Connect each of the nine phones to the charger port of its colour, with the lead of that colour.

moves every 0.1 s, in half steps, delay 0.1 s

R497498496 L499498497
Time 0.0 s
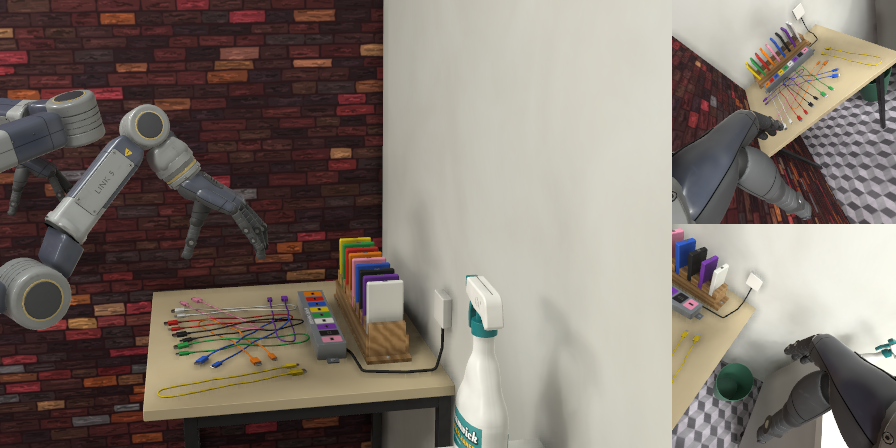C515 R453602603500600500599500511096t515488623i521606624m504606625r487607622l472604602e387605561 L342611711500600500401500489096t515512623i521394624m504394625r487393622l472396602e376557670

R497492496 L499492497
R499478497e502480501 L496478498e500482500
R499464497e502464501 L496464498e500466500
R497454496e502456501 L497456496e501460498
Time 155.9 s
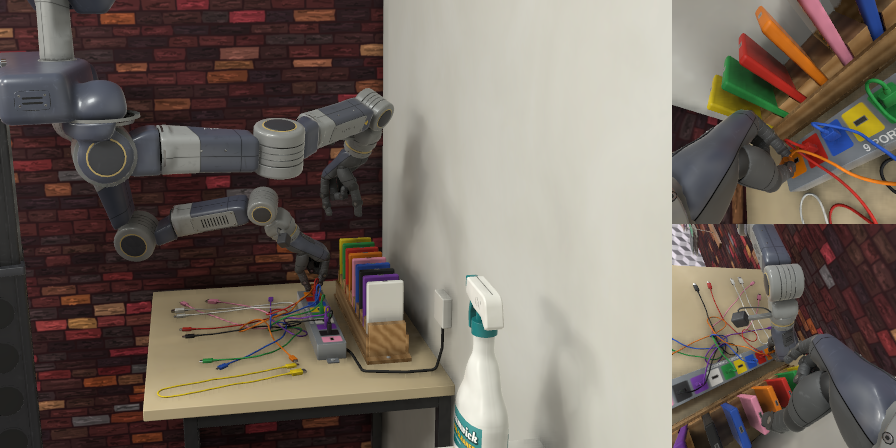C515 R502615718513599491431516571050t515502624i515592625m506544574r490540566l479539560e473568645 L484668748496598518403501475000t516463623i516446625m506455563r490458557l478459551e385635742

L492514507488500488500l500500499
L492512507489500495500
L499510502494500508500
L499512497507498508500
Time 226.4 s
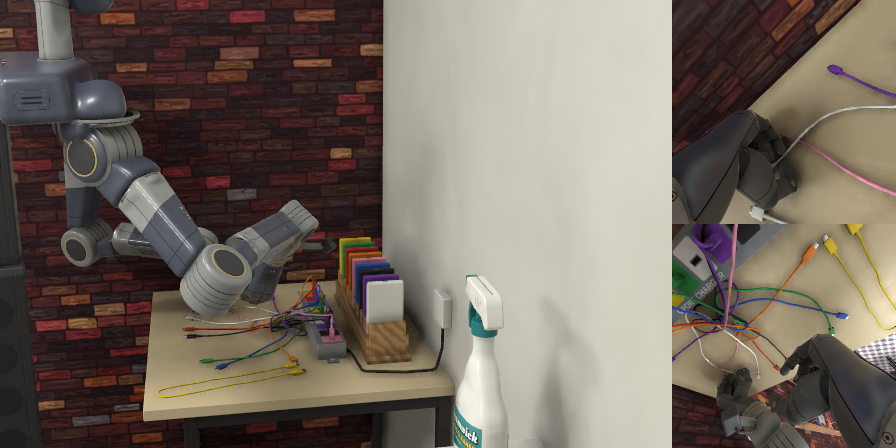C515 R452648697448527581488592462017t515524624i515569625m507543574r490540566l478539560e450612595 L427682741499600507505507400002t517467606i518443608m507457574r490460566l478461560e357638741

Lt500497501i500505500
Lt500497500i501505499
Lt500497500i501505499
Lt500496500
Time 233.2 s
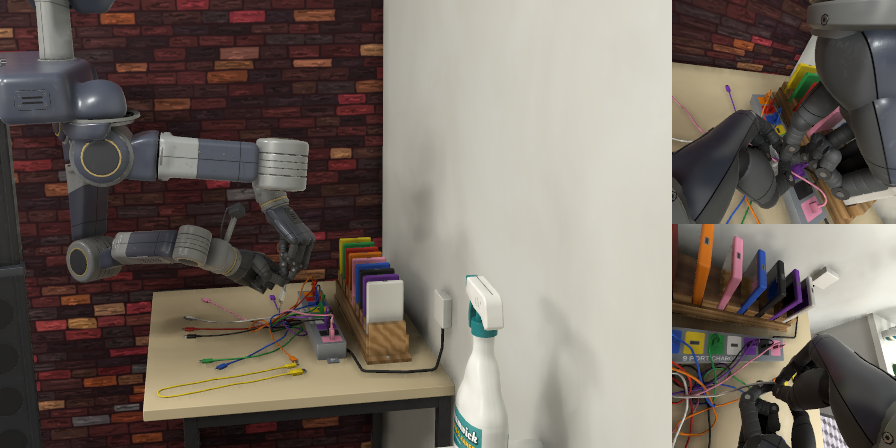C515 R474642694478597495589518458000t515539625i517552626m507543574r490540566l478539560e475573633 L475648695585552491499484401000t517462606i520450608m507455564r490457556l478458551e368639712

Rt500507499 Li501505497
Rt501508498i501495499 Lt501495498i501506497r500500499
Rt501512496i502491497m500500498r500500499l500501498 Lt501494497i501506496m500500499
Rt501516494i502486495m500500497r500500497l501500497 Li501507495l500499499
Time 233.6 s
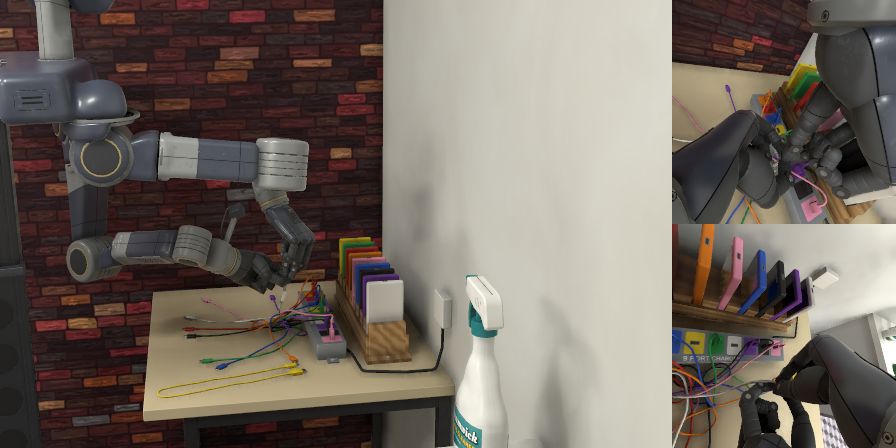C515 R474642694478597495589518458000t515541626i516552626m507544574r490540566l478539560e475573633 L475648695585552491499485401000t517462606i520450608m507455565r490457558l479459552e368639712

Rt501516494m500500497l501501497 Lt501492496i501508495m500500498r500499499
Rm500500497r500500497l501501497 L497498501i501508494
Rt502516495m500500497r500500497
Rm500500497l500500498 Li501508494
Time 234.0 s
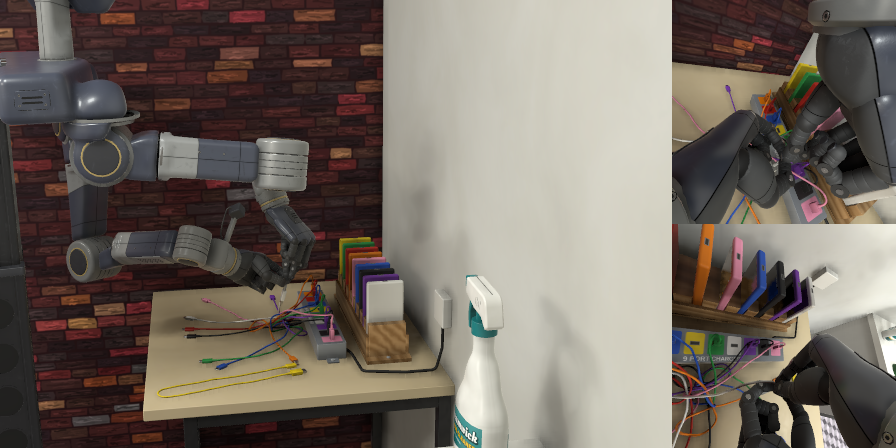C515 R474642694478597495589518458000t514542625i517551626m507544571r490540563l479540556e475573633 L475648695585552491499485401000t518462606i520450608m507455563r490457556l478458551e368639712

Rm500500497r500500497l500500498
Rt502517495i502486495m500500497l500500498
Rm500500497r500501497l500501498 Lt501492496
Rm500500497l500501498
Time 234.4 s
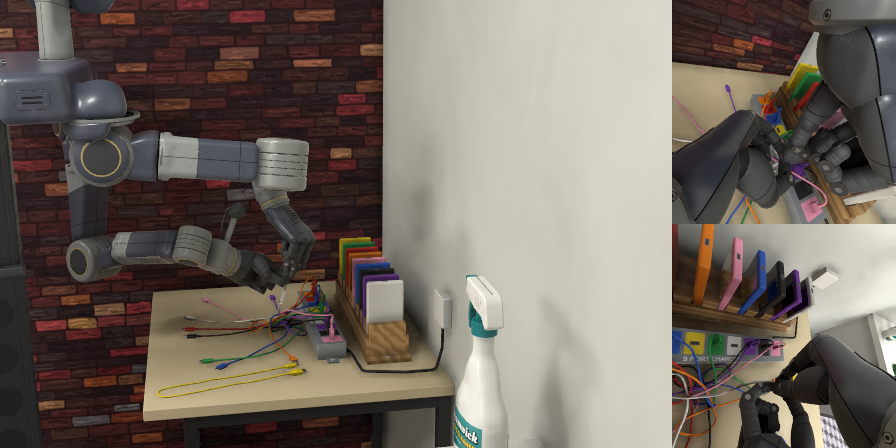C515 R474642694478597495589518458000t514542626i517551626m507544567r490540559l479540554e475573633 L475648695585552491499485401000t518462606i520450608m507455563r490457556l478458551e368639712

Rm500500497l500501498
Rm500500497r499501499
Rl500501499
Rm500500498
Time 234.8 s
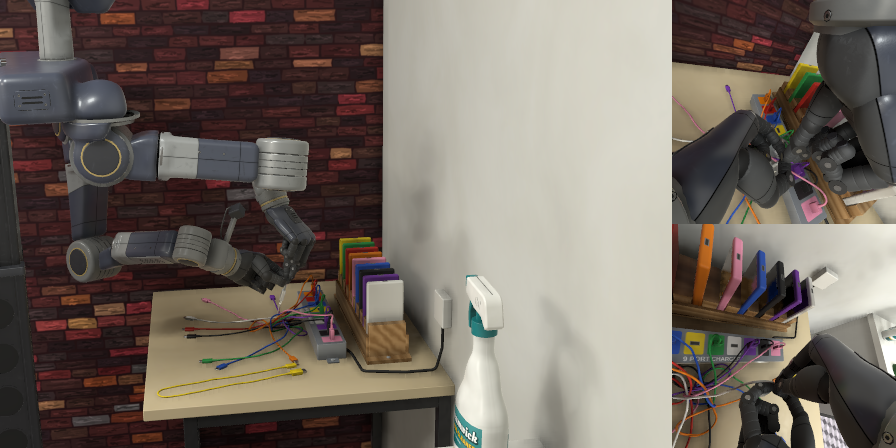C515 R474642694478597495589518458000t514542626i517551626m506545564r490541557l478542551e475573633 L475648695585552491499485401000t518462606i520450608m507455563r490457556l478458551e368639712

Rt502511497i501491497m500500501r500500501l500500501
R496500498t502496499i500505500m500499505r501498503
Rt501484499i498517500m500499509r500499505l501497505
Rt501482498i498518499m500500506l501498504
Rt500483499i499515499m500500506r500500503l500499503 Lt501493496i502507495
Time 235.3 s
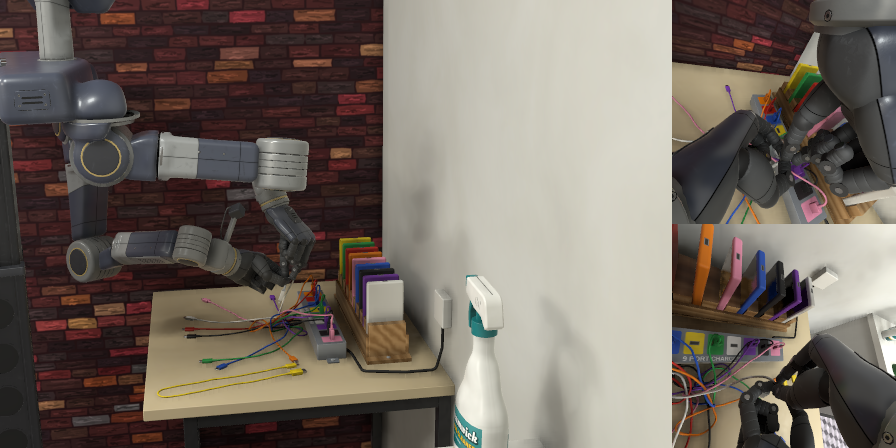C515 R474642694478597495589518458001t515535625i516559627m506544570r490540561l479540554e475572633 L475648695585552491499485401000t518462606i520450608m507455563r490457556l478458551e368639712

Rt500492499i500507499m500500502r500500502l500500502 Lt501495498i501505497
Rt500498500m500500502r500500502 Lt500496498i501504497m500500501
Rm500500501r500500502l500500502 Lr500501500l500501501
R499490497r500500502 Li501505497m500500502r500501501
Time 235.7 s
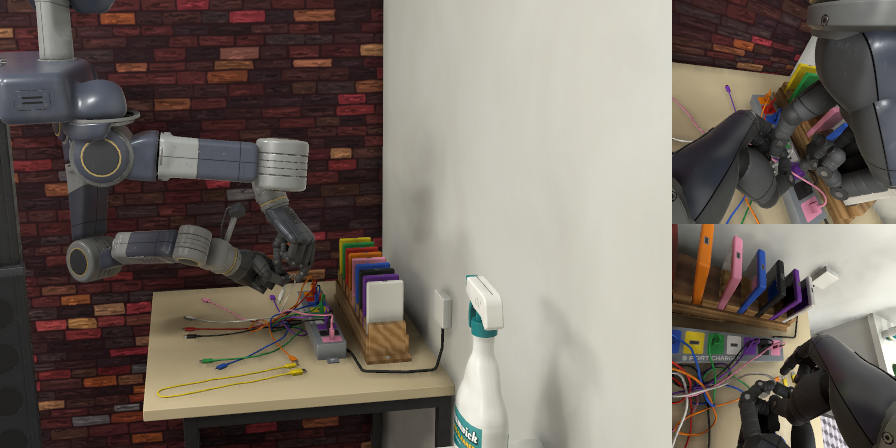C515 R474642694478597495589518458018t515524624i515569625m507544573r490540563l478539557e475573633 L475648695585552491499484401000t517462606i520450608m507455563r490457556l478458551e368639712

R499476493r500500502l500500502
R498456481e503468484
R498440472r500500501l501500501e503438475 Le501500498
R496452476e501446479 Lt500495498m500500499r499499499
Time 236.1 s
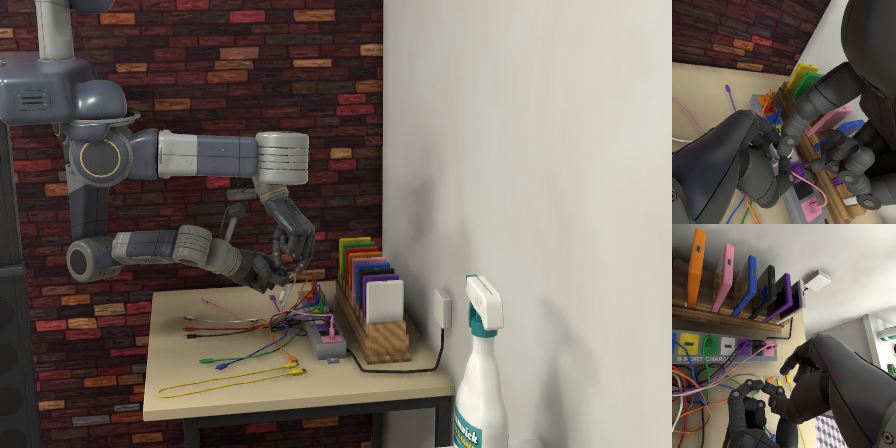C515 R474635691478597495589518458018t515524624i515569625m507544574r490540566l478539559e475569631 L475648695585552491499484401000t518462606i520450608m507455565r490458557l478459552e368639712

R496480489
Li500506496l500499499
Lt500495497r500500499
Lm500499499
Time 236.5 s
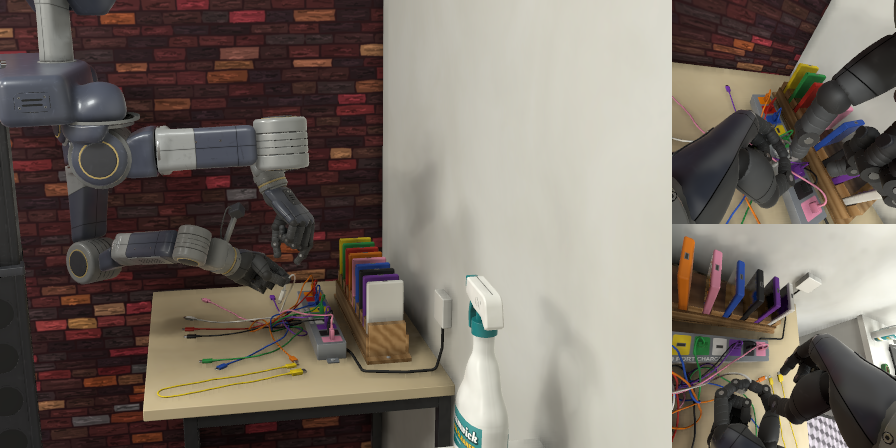C515 R474631689478597495589518458018t515524624i515569625m507544574r490540566l479540559e475562628 L475648695585552491499484401000t517462606i519450608m507455564r489457557l478458551e368640712

hold
Lt501494497
hold
hold
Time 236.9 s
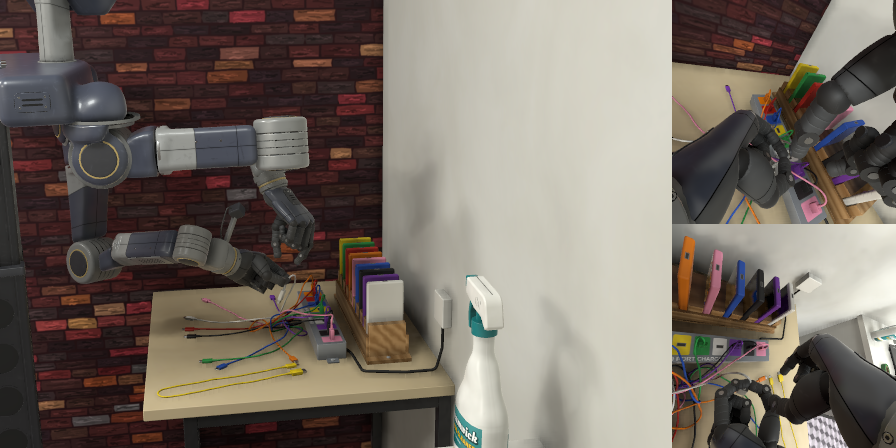C515 R474631689478597495589518458018t515524624i515569625m507544574r490540566l479540559e475562628 L475648695585552491499484401000t517462606i519450608m507455563r490457556l478458551e368640712

R502500487505506504500 L496498503501508498500
R506506474510514511500 L496498505503520495500i502507496
R513522455516526519500 L496500509506540492500t501493497
R517538442519534525500e489538406 L494502513512556488500
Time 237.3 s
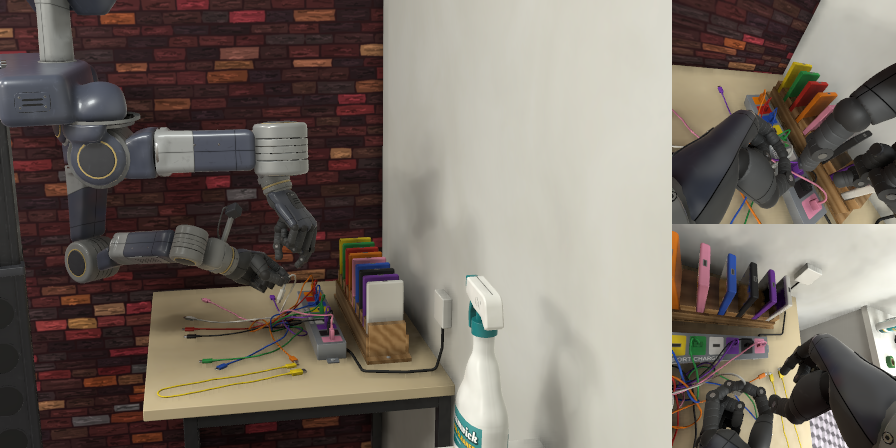C515 R475632686472596501584525453018t515524624i515569625m507544574r490540566l479540559e475564623 L474648695585550483488486402000t517462606i519450608m507455563r490457556l478458551e366641716

R519546436523538526500e479544395 L489502513516562485500t501493496i502507495
R521546437523538526500e471548399 L489504513519560483500t501492496i502508495
R525542434523538526500e463548407 L490504511523556480500i502508494
R526536432522536524500 L489502508526554479500
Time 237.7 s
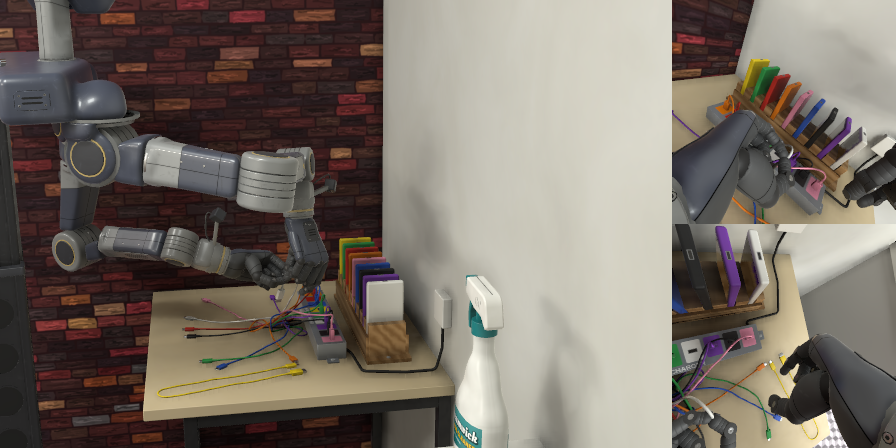C515 R479642673457586527561549438018t515524624i515569625m507544574r490540566l479540559e471573602 L473649697575546453446502416000t517462606i519450608m507455563r490457556l478458551e353639734

R523528442518530518500 L489504508529552476500
R518516458513524511500 L489504508531548473500
R509506477506514505500 L489504508530544470500
R501500494 L488506506530542470500
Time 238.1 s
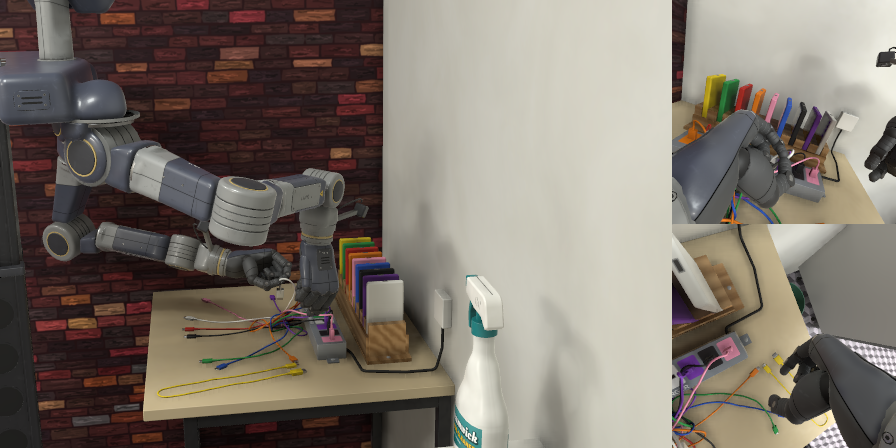C515 R484647662456577547540564434018t515524624i515569625m507544574r490540566l479540559e462581587 L470650698563546437423531445000t517462606i519450608m507455563r490457556l478458551e346636744

L486508502530540470500e489510448
L486504502532540465500
L488504503534538461500
L486506502532536460500
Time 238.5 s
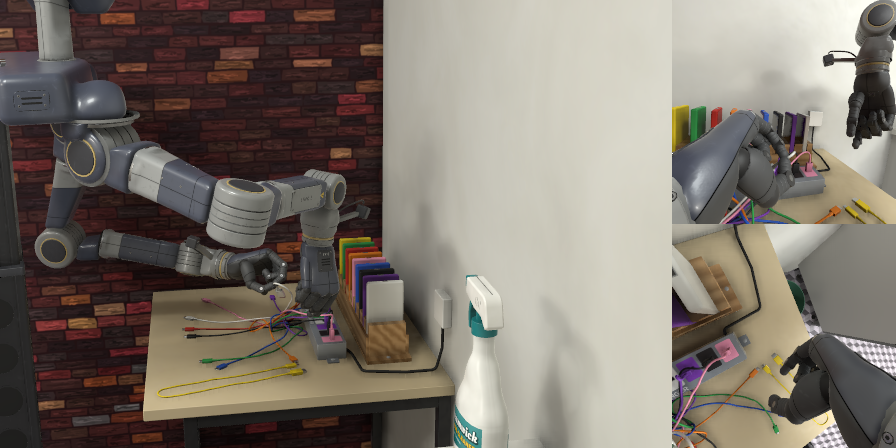C515 R484647662456576547540564434018t515524624i515569625m507544574r490540566l479540559e462582586 L468652699555547431422559479000t518462606i519450608m507455563r490457556l478458551e343637735

L484506501533536458500
L484506501531536457500
L485508499531536457500
L485508499532534456500
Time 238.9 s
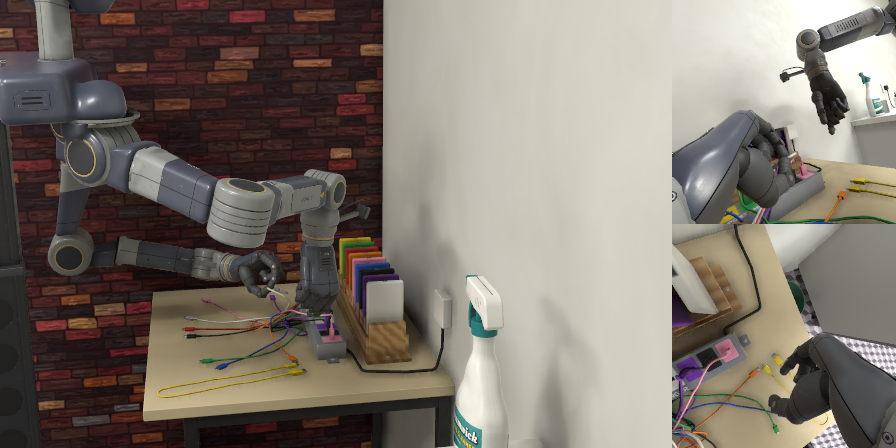C515 R484647662456576547540564434018t515524624i515569625m507544574r490540566l479540559e462582586 L465653700551548429444581515000t518462606i519450608m507455563r490457556l478458551e351639728

L485508499531534455500
L482508500531534455500
L482508500531534455500
L485510499531534457500
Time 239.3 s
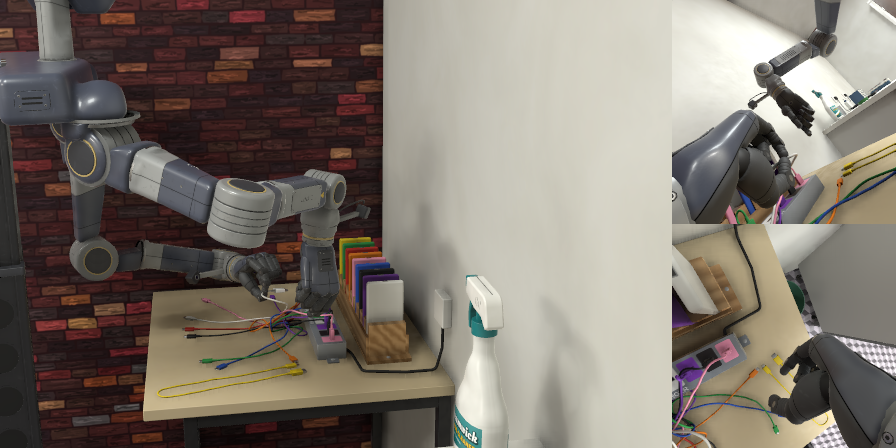C515 R484647662456576547540564434018t515524624i515569625m507544574r490540566l479540559e462582586 L462656700551548428481588544000t518462606i519450608m507455563r490457556l478458551e366640718

L485508499531536457500
L484508501530536457500
L484510501530536457500
L485510499531536457500
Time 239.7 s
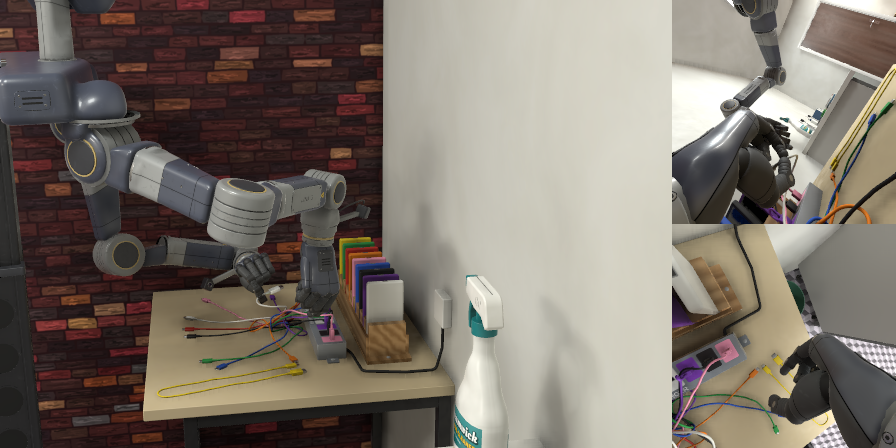C515 R484647662456576547540564434018t515524624i515569625m507544574r490540566l479540559e462582586 L459658700548548426522575563000t518462606i519450608m507455563r490457556l478458551e380638717

L485508499531536459500e527494526
L485508499530536461500e517496535
L484510501530538461500e509498542
L485510499530538461500e507498545
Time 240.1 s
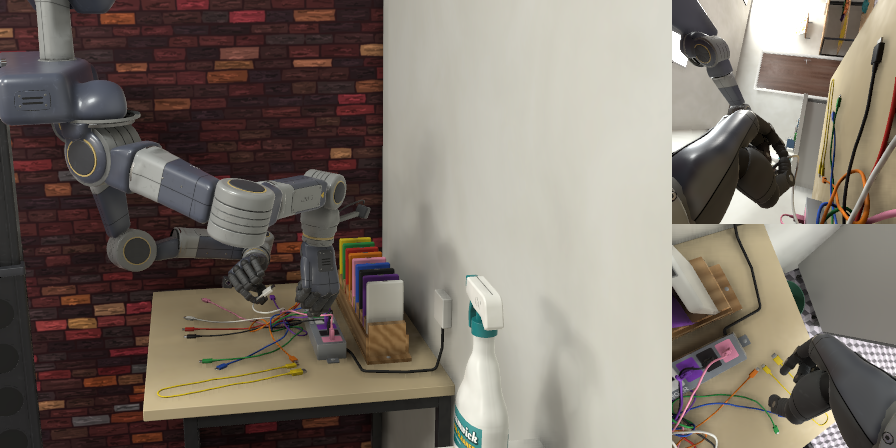C515 R484647662456576547540564434018t515524624i515569625m507544574r490540566l479540559e462582586 L456660699543550425555551566000t518462606i519450608m507455563r490457556l478458551e386637722

L485510499531540464500e505496545
L484510497532540465500e507494541
L484510497534542465500e507494537
L485510495535542468500e509492531
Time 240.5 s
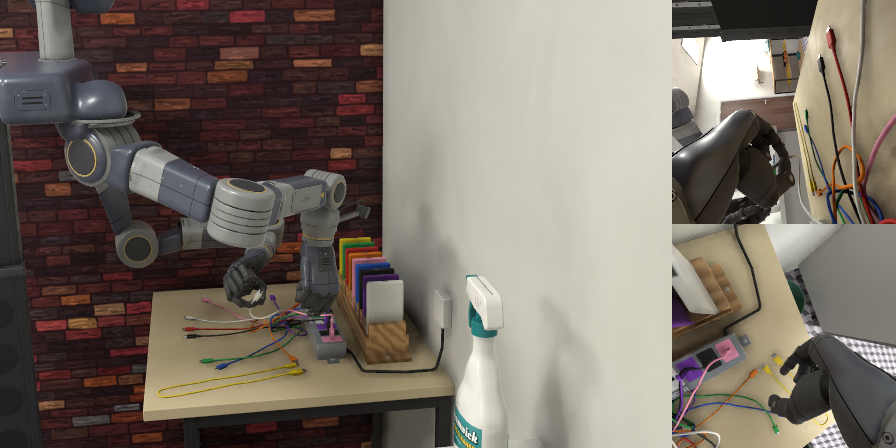C515 R484647662456576547540564434018t515524624i515569625m507544574r490540566l479540559e462582586 L453663699536558427585512551000t518462606i519450608m507455563r490457556l478458551e386636731

L485510495536544471500e513492528
L483510494535544473500e514490527
L483510494536546475500e517488526
L483512494539546479500e521486526
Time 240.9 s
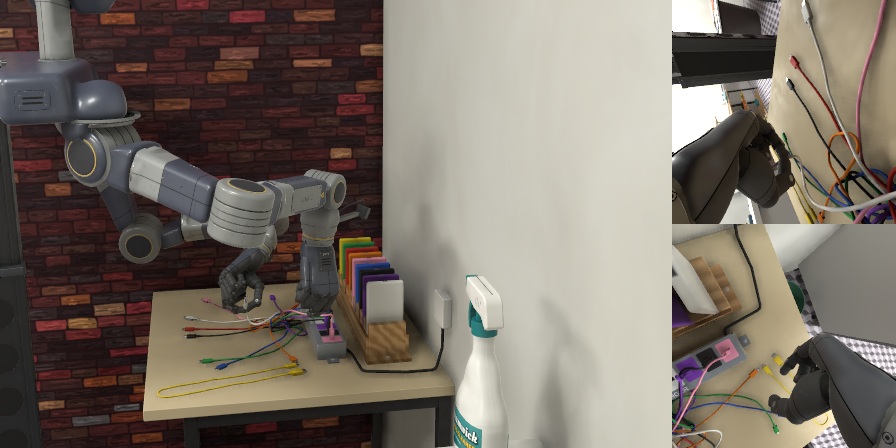C515 R484647662455576547540564434018t515524624i515569625m507544574r490540566l479540559e462582586 L450666699527570434596482519000t518462606i519450608m507455563r490457556l478458551e388635737

L485512495540546481500e528484525
L483512494540546486500e534480525
L484512492543546489500e546472524
L484512492544544492500e557462520
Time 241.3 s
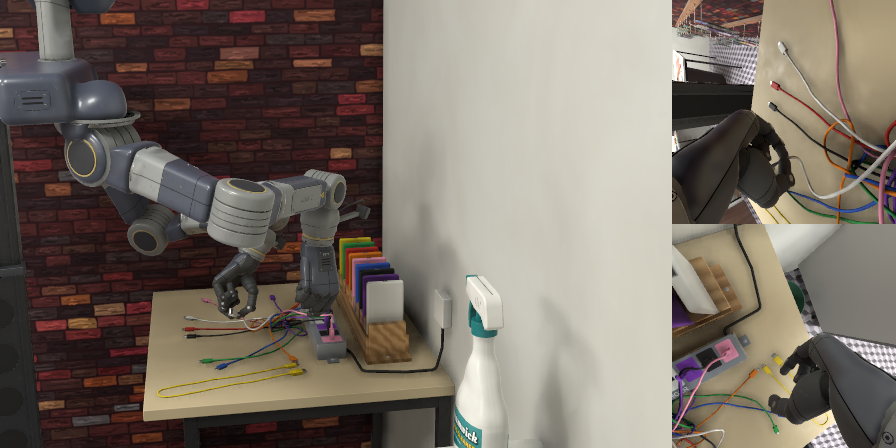C515 R484647662456576547540564434018t515524624i515569625m507544574r490540566l479540559e462582586 L447669698517583447594470483000t518462606i519450608m507455563r490457556l478458551e393632742

L483514490546544497500e570452511
L484518488547544503500e582444495
L484520488549542508500e593436473
L485518489549538513500e590430450
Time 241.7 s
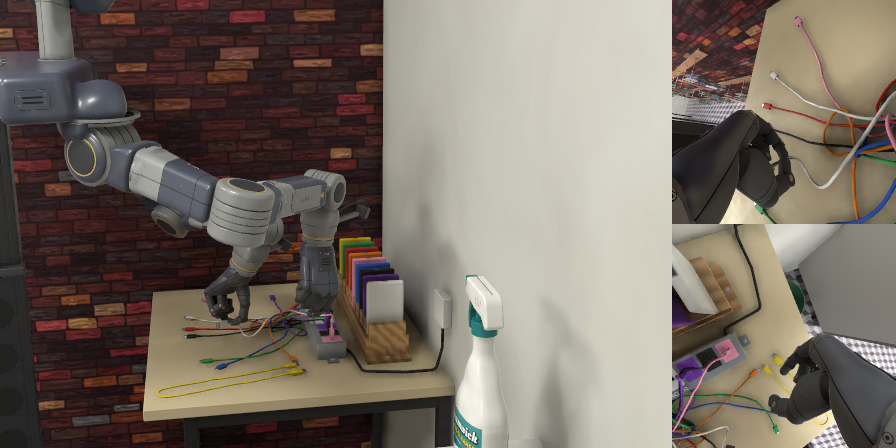C515 R484647662456576547540564434018t515524624i515569625m507544574r490540566l479540559e462582586 L443674697504598479579484440000t518462606i519450608m507455563r490457556l478458551e408622745

L492510494533526509500e560450453
L496502498513510504500
hold
hold
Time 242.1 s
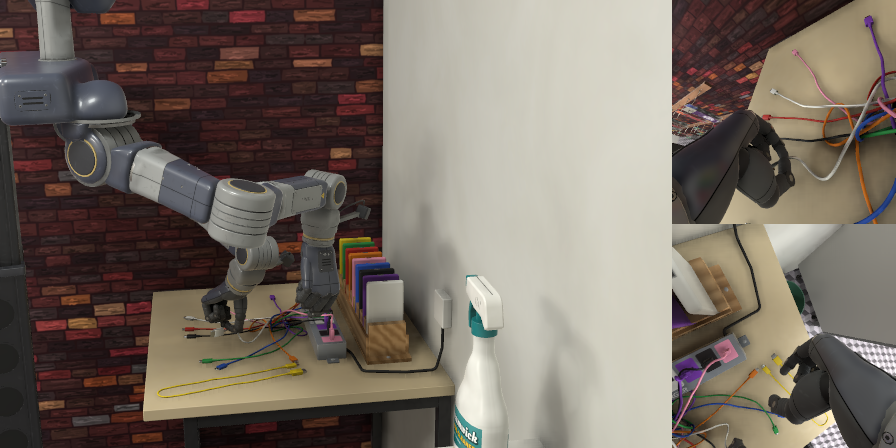C515 R484647662456576547540564434018t515524624i515569625m507544574r490540566l479540559e462582586 L441676696497600500569502427000t518462606i519450608m507455563r490457556l478458551e421612737

hold
L497500501
L497502501502502501500
L496508498509506504500e512490479
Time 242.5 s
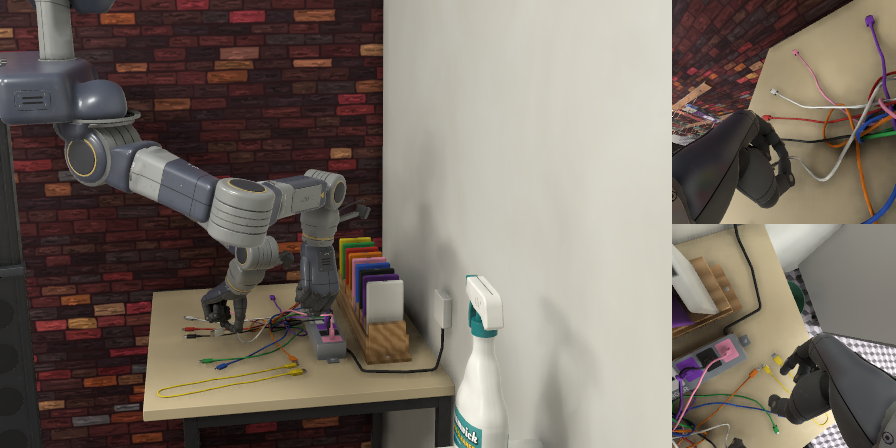C515 R484647662455576547540564434018t515524624i515569625m507544574r490540566l479540559e462582586 L441676696497600500569502427000t518462606i519450608m507455563r490457556l478458551e420612737

L495514497513508504500e520484467
L495518497510506503500e514488476
L497520501e507494486
L497518501e503494493
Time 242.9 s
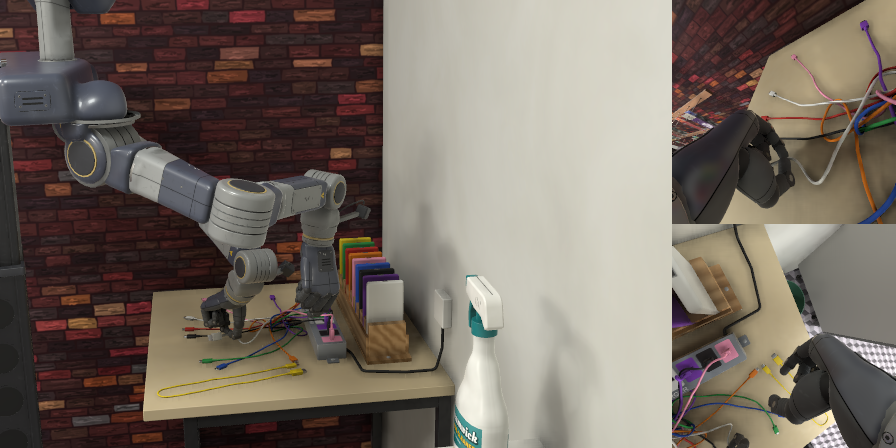C515 R484647662455576547540564434018t515524624i515569625m507544574r490540566l479540559e462582586 L441679696494600507565509425000t518462606i519450608m507455563r490457556l478458551e423610732

L499510502e504494495
R497500501 L497504501e504496497
hold
hold
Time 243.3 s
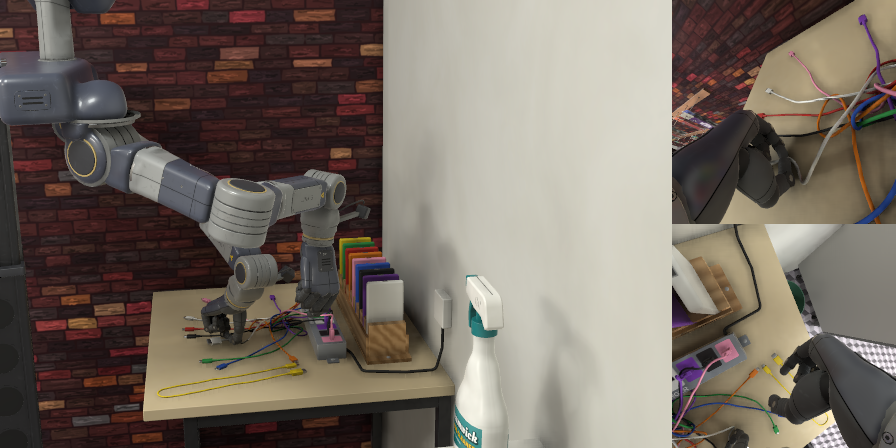C515 R484647662455576547540564434018t515524624i515569625m507544574r490540566l479540559e462582586 L441682696494600507565509425000t518462606i519450608m507455563r490457556l478458551e424609731

hold
Lt501494497i501505496m500501501r500500501l501501501
Lt500502499i499495498m499501505r500502503l501502503
Lt500509501i498485500m499501507r500503506l501501505
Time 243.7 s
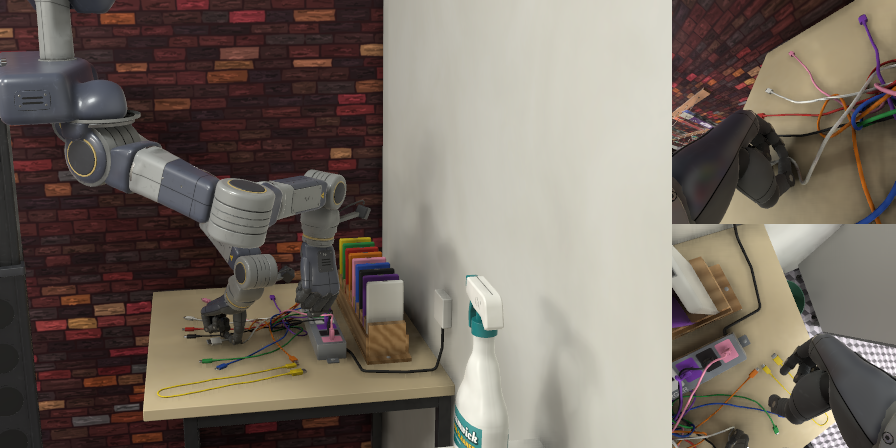C515 R484647662455576547540564434018t515524624i515569625m507544574r490540566l479540559e462582586 L441682696494600507565509425000t518462606i519450608m507455563r490457557l478458551e424609731

Lt500511500i498484500m499501509r500501505l501502507
Lt500510501i498487501r500501504
Lt500505500i500495500m500501504
Lt500501500i500499500m500500502r500500502l500500502
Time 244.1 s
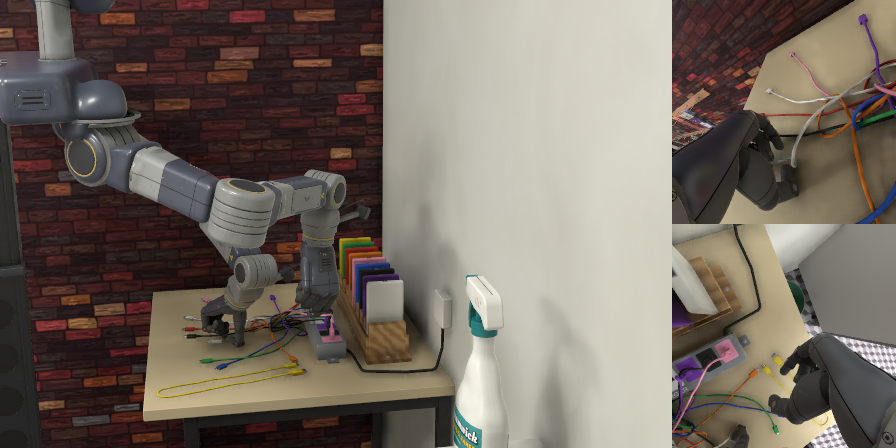C515 R484647662455576547540564434018t515524624i515569625m507544574r490540566l479540559e462582586 L441682696494600507565509425013t517473606i517433608m506457573r490460563l479461558e424609731

Lr500500502
L497496501r500500502
L497490501r500500502e508490502
L494482495e512482503
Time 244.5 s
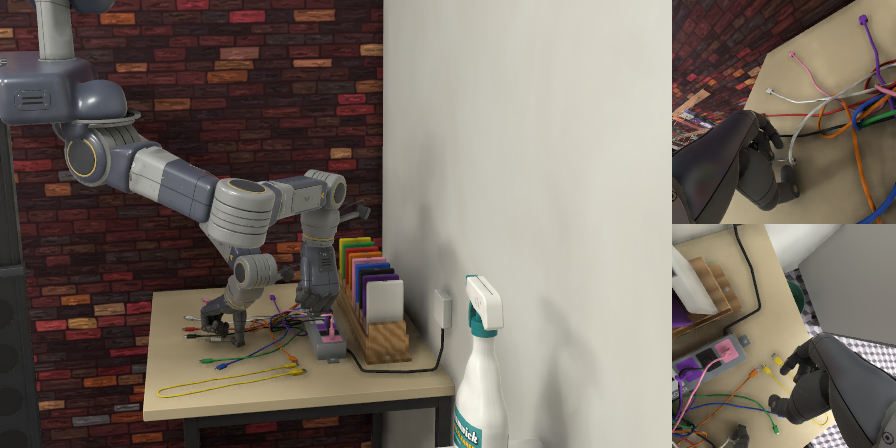C515 R484647662455576547540564434018t515524624i515569625m507544574r490540566l479540559e462582586 L440681696494600507565509425013t517473606i517433608m506457574r490460565l478461560e424609731

L484474488e515478501
L466470473e517472497
L452468461e519470487
L459478469e513480486
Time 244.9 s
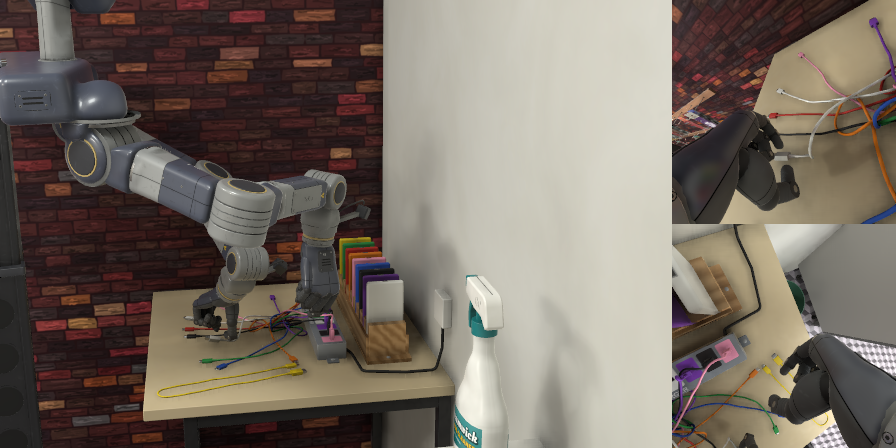C515 R484647662455576547540564434018t515524624i515569625m507544574r490540566l479540559e462582586 L436676692495600507565509425013t517473606i517433608m506457574r490460566l479461560e427604731

L480490486
hold
hold
hold
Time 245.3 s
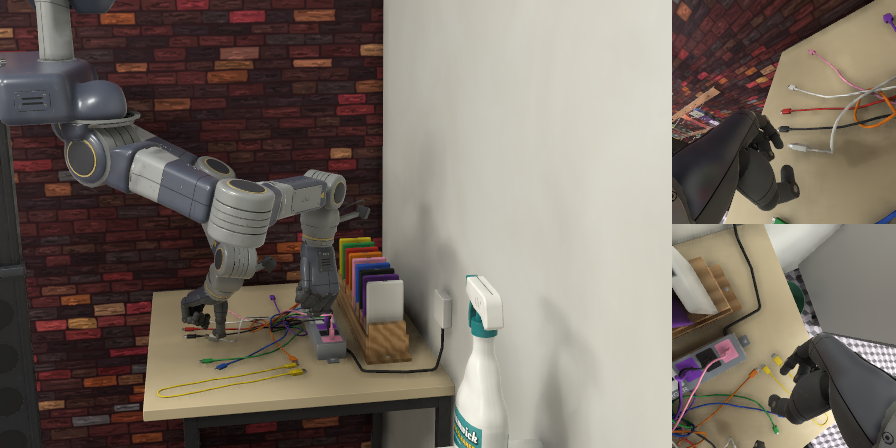C515 R484647662456576547540564434018t515524624i515569625m507544574r490540566l479540559e462582586 L432674689495600507565509425013t517473606i517433608m506457574r490460566l479461560e429602729

hold
hold
hold
hold
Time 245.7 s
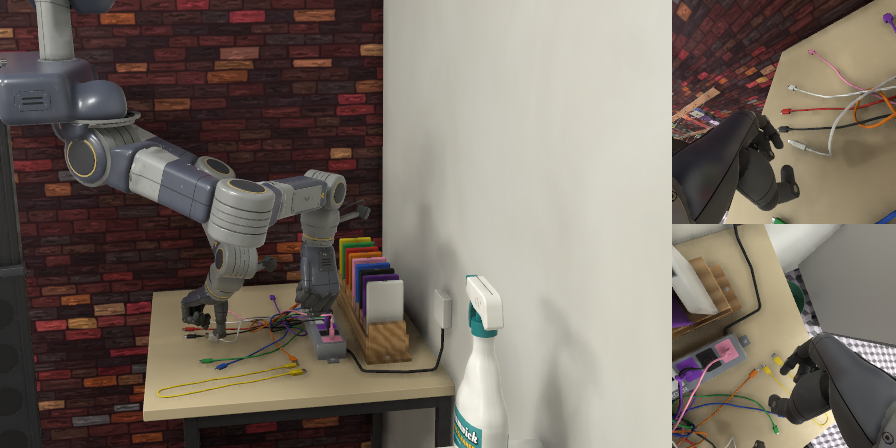C515 R484647662456576547540564434018t515524624i515569625m507544574r490540566l479540559e462582586 L432674689494600507565509425013t517473606i517433608m506457574r490460566l479461560e429602729

hold
hold
hold
hold
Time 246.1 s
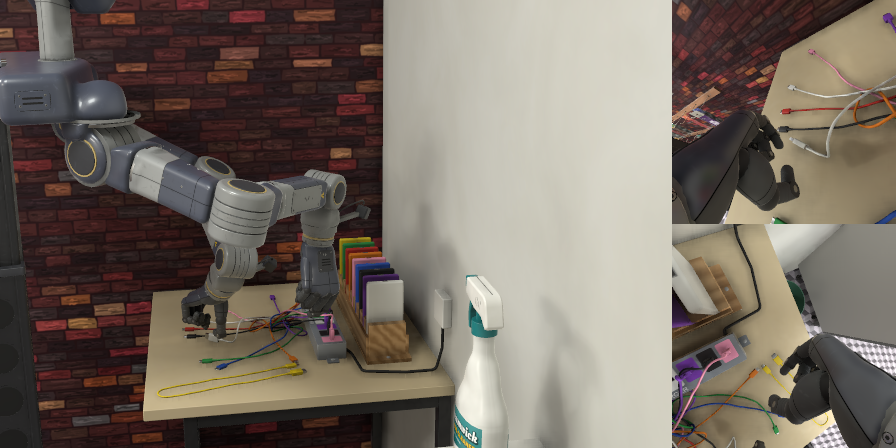C515 R484647662455576547540564434018t515524624i515569625m507544574r490540566l479540559e462582586 L432674689494600507565509425013t517473606i517433608m506457574r490460566l479461560e429602729

hold
hold
hold
hold
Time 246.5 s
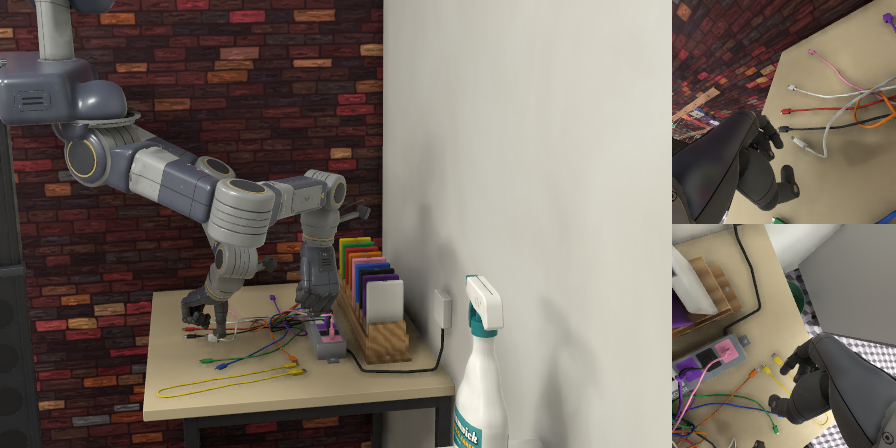C515 R484647662455576547540564434018t515524624i515569625m507544574r490540566l479540559e462582586 L432674689494600507565509425013t517473606i517433608m506457574r490460566l479461560e429602729

hold
hold
Re491538505
Re481574511
Re476582517
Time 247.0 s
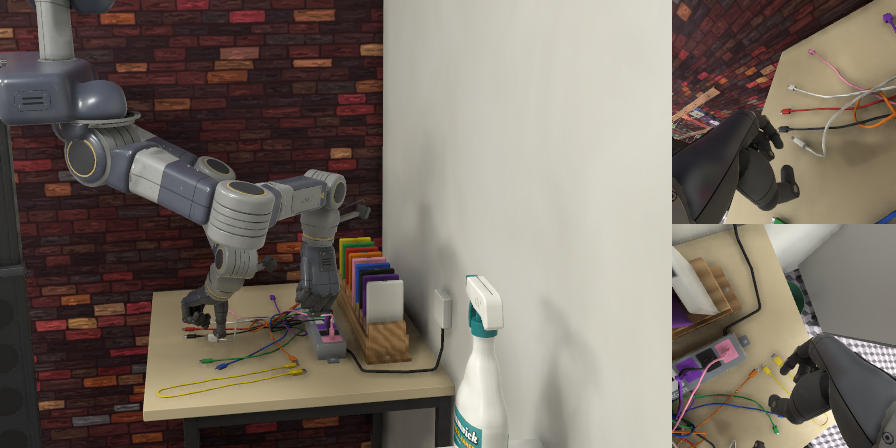C515 R484647662456576547540564434018t515524624i515569625m507544574r490540566l479540559e461585586 L432674689494600507565509425013t517473606i517433608m506457574r490460566l479461560e429602729

R497498501500500500500e476576522
Re475572528
R496500503e476568533
Re476562537
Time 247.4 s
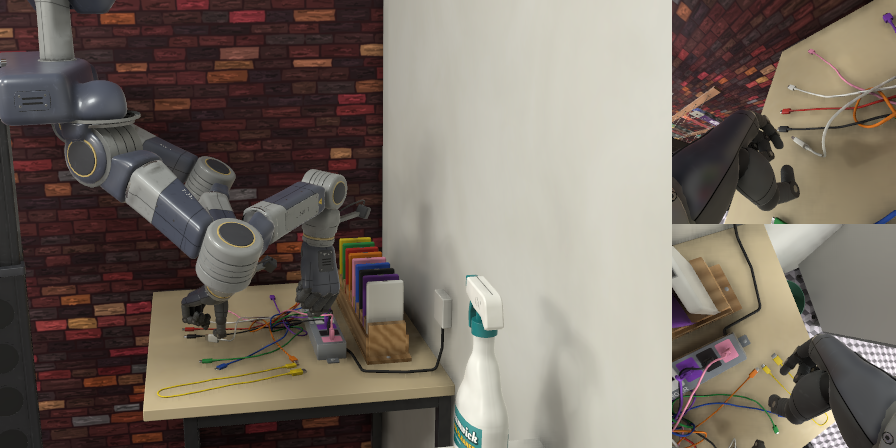C515 R484647662455576547540564434018t515524624i515569625m507544574r490540566l479540559e455602590 L432674689494600507565509425013t517473606i517433608m506457574r490460566l479461560e429602729

Re476558542
Re483540532
hold
hold
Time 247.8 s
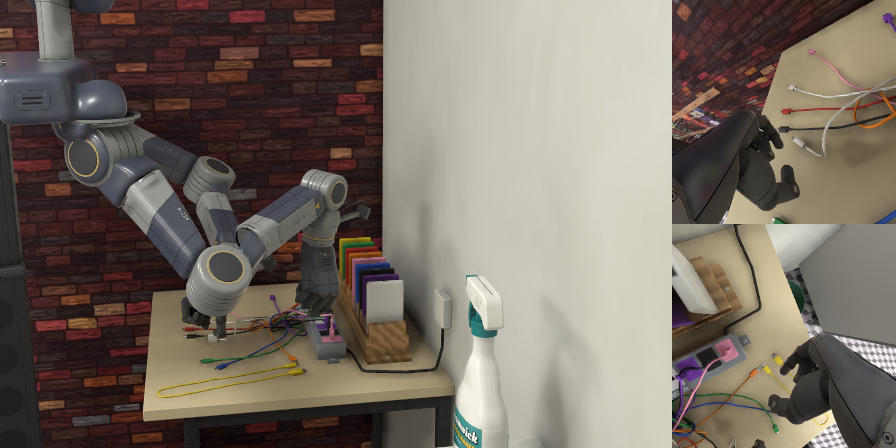C515 R484647662455576547540564434018t515524624i515569625m507544574r490540566l479540559e450614597 L432674689494600507565509425013t517473606i517433608m506457574r490460566l479461560e429602729

R496494503500492500500t500502500i500499500e509486495 L498496499495510496500e507484503
R496492509504480500500t500505500i500497500e518472486 L497494501493524492500e517466506
R495490515510460498500e527452475 L496498505487540489500e523452509
R493490519514444498500i500497500e532442475 L494504508485550490500
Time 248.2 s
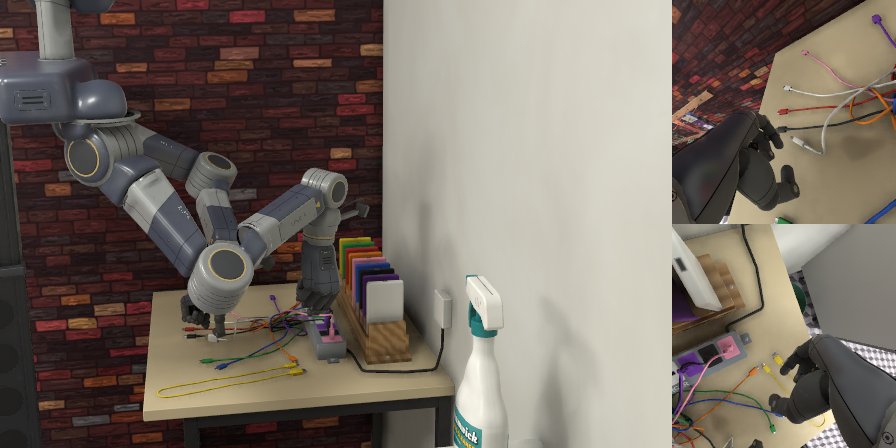C515 R484646663452576545544565438015t515526624i515569625m507544574r490540566l479540559e452611596 L432673688498600505559505419013t517473606i517433608m506457574r490460566l479461560e430598730

R492488521517438497500t500501500i500499500e525456485 L491502514488556497500
R491490523519438498500t500505499i500495499m500500499r500500499l500500499e512480497 L491498520495558502500
R491490524521440497500t500501500i499500500m500499500r500501500l500499500e507492503 L488490525505558504500
R489490523524440496500t500505499i500495499m500500499r500500499 L487484527512556503500
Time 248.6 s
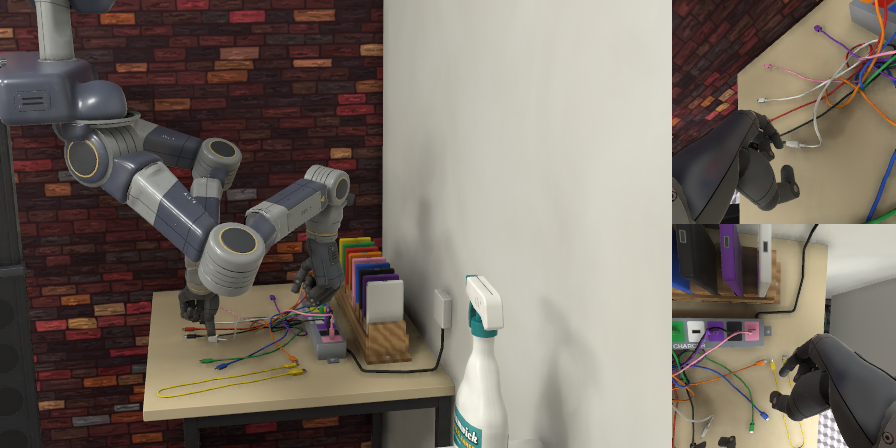C515 R482644666437572528566569471010t515529624i516566625m507544574r490540566l479540559e457603593 L431674691501600496522496403013t517473606i517433608m506457574r490460566l479461560e433592734

R490492522525440494500t500498501i500500501m500500501r500500501l500500501 L484486528515556501500
R489492523525442494500t500503500i500498500m499500500r500499500 L484492528514556498500
R488490525525442494500t500497501i500501501r500500501 L486506520511546496500
R486490524525442494500t500498500e505500509 L491516514507530495500
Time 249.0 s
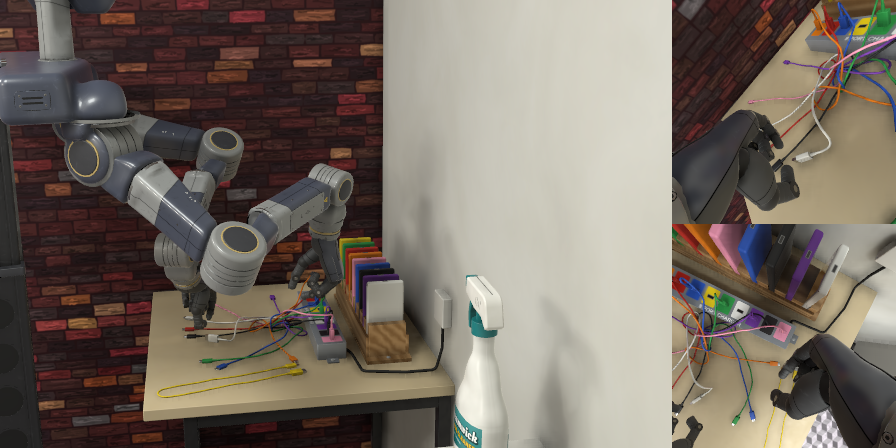C515 R480642670430571511572568515007t515531624i515564625m506544574r490540566l479539560e457603594 L428671697500600506479506402013t517473606i517433608m506457574r490460566l479461560e435586731

R487492523528444493500e504500506 L494514508504514497500
R490492522528444491500
R487490523529444490500
R487490523529444490500
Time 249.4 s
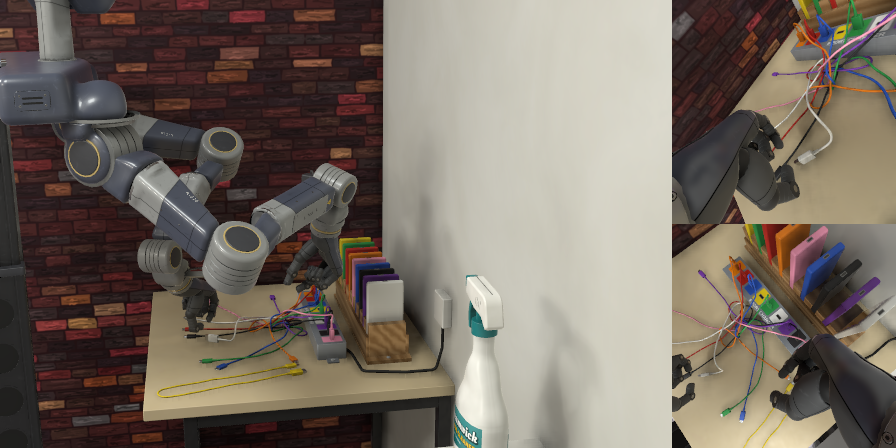C515 R478641675433574496559557557009t515529624i516564626m506543574r490540566l479539560e458603596 L428674699503600509466509407013t517473606i517433608m506457574r490460566l479461560e435586729

R487490523530446488500
R488490521531446486500
R486490520533446487500e500506509
R486490520534448485500
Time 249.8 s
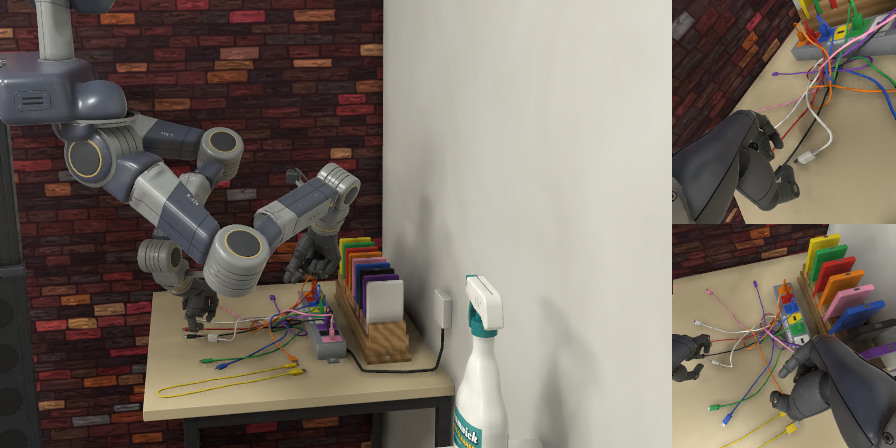C515 R477639679443581487533536587009t515529624i516564626m506543574r490540566l479539560e458605599 L428674699503600509466509406013t517473606i517433608m506457574r490460566l479461560e435586729

R487490518535450483500
R487490518536450484500
R488490516536452484500
R488490516539454483500
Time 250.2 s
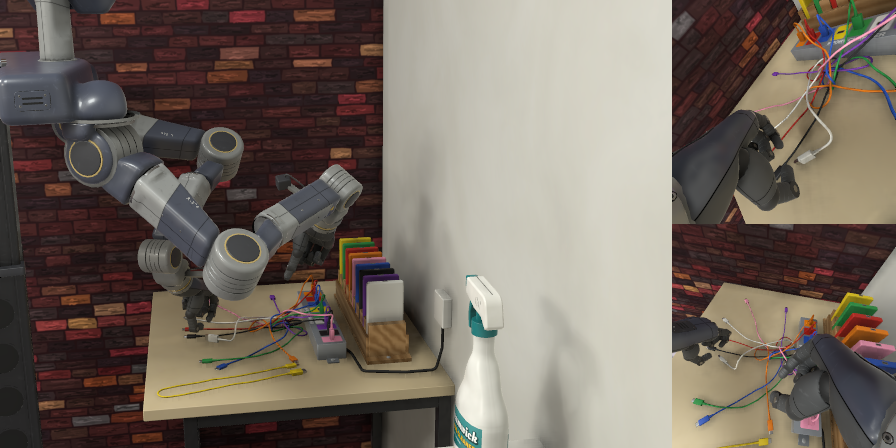C515 R475637683458590491499510600009t515529624i516564626m506543574r490540566l479539560e457608601 L428674699503600509466509406013t517473606i517433608m506457574r490460566l479461560e435586729

R489492515540454481500
R489492515540454481500e496508509
R489492515540454481500
R489492513543456480500
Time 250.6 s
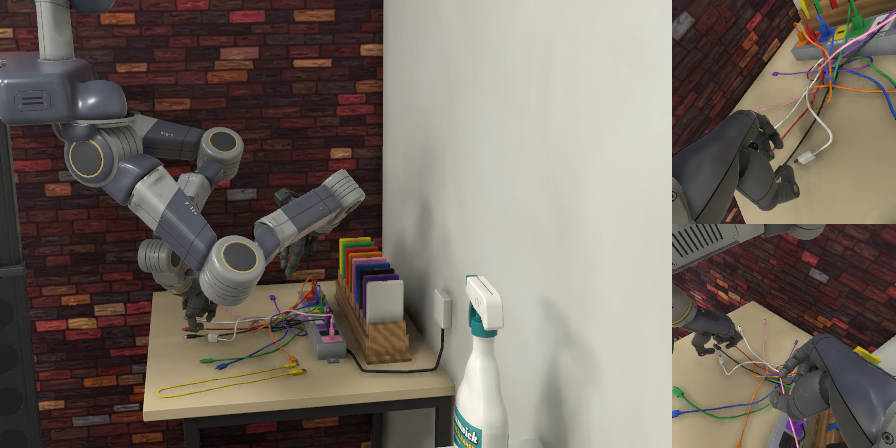C515 R473636687471596506464483592009t515529624i516564626m506543574r490540566l479539560e455611603 L428674699503600509466509406013t517473606i517433608m506457574r490460566l479461560e435586729

R491492514543456480500
R492492512541456480500
R492494512542456478500
R492494512543458476500
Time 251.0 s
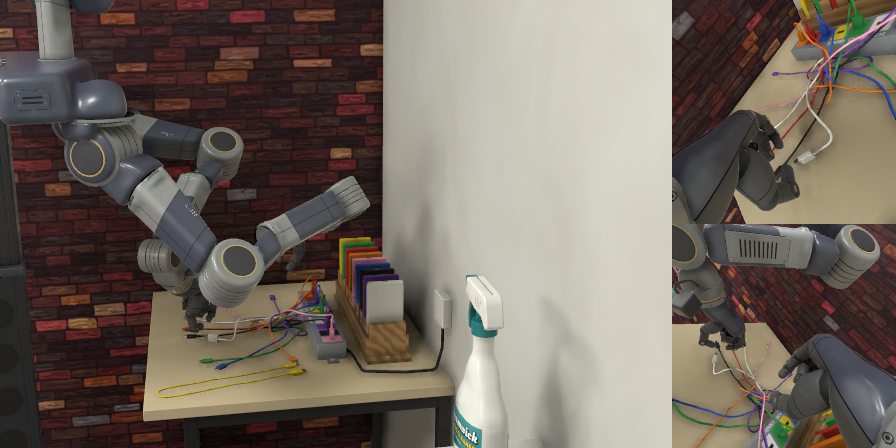C515 R472634691479594528434466566009t515529624i516564626m506543574r490540566l479539560e454613606 L428674699503600509466509406013t517473606i517433608m506457574r490460566l479461560e435586729

R492496512541458475500e507498514
R495496511542460473500e509496513
R495496511541462471500
R494496508541464469500
